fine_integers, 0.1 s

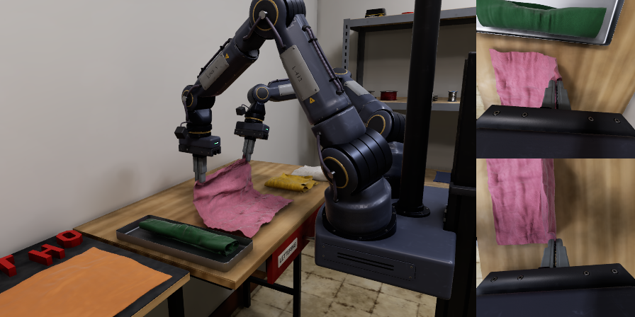R 500 -98 932, 4 36 -93, 100 1 4, 2. L 492 171 935, 4 0 -100, 100 2 4, 2. Base. Camera -111 920 1219, 52 -82 -24, -85 -53 -3
49974,-9826,93243,-20252,-20529,-4180,190,49161,17085,93494,21727,22247,475,246,0,0,0

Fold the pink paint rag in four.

47944,-9715,93278,-20434,-20599,-4282,295,47140,17285,93638,21638,22157,644,315,2,-13,1
